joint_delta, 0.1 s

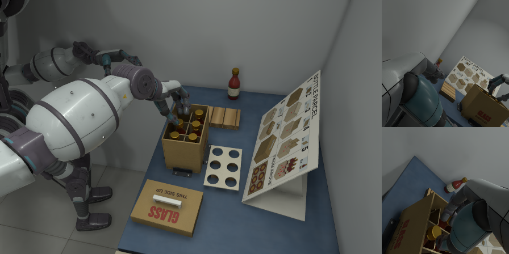R joints 60 77 -57 124 67 -44 -13, 592 -312 184, 30 -14 -95, 56 83 6, 30, tips 21 32 153, 30 83 155, 6 82 155. L joints -19 5 0 138 66 -38 11, 406 45 145, 29 -91 -28, -94 -23 -24, 119, tips 21 13 152, 30 -130 154, 6 -130 154. Torso joints 539. Camera 528 -943 776, 11 69 -72, 98 -19 -3

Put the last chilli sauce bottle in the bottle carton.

R530429517472461424605499t500500500i500501500m500501500 L502500500499498499502500
